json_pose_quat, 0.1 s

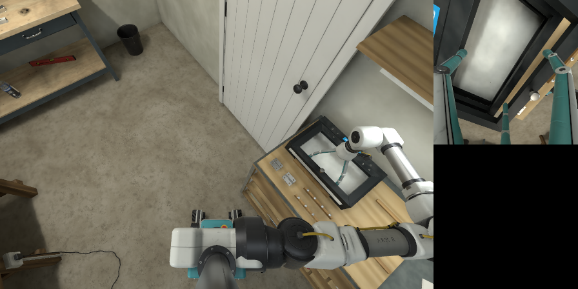R 369 -561 952, -4 -2 -100, -58 81 0, 175, tips 0 -102 197, 86 49 199, -86 49 198. Base. Camera 37 -13 1950, 40 1 -92, 1 -100 -1
{"arm": {"position": [0.369, -0.561, 0.952], "rotation": [0.021, 0.307, -0.951, 0.005], "gripper": 0.175, "thumb": [0.000, -0.102, 0.197], "index": [0.086, 0.049, 0.199], "middle": [-0.086, 0.049, 0.198]}, "base": [0.000, 0.000, 0.000]}

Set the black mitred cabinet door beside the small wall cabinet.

{"arm": {"position": [0.370, -0.566, 0.951], "rotation": [0.022, 0.307, -0.951, 0.008], "thumb": [0.000, -0.132, 0.181], "index": [0.096, 0.071, 0.189], "middle": [-0.095, 0.070, 0.189]}}
